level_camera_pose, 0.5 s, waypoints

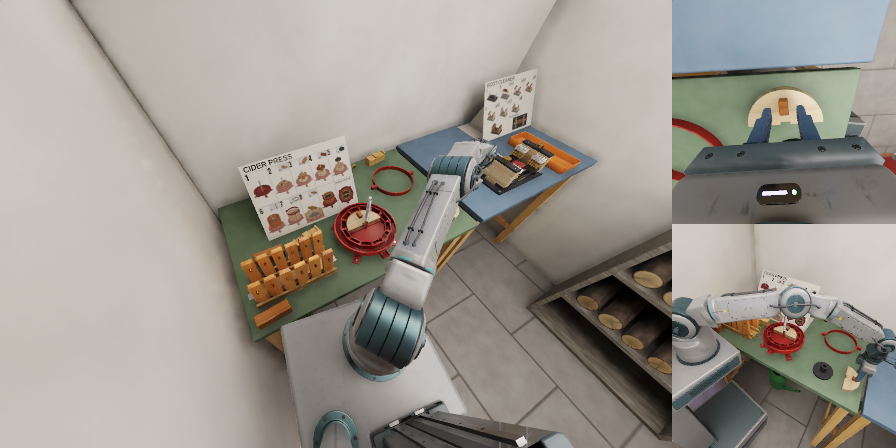R 510 695 677, 0 100 0, 49 0 -87, 35. Base. Camera 764, 0 80 60, 100 0 0
R627674419500600500549500413035 B500500500

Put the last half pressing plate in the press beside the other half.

R628682420
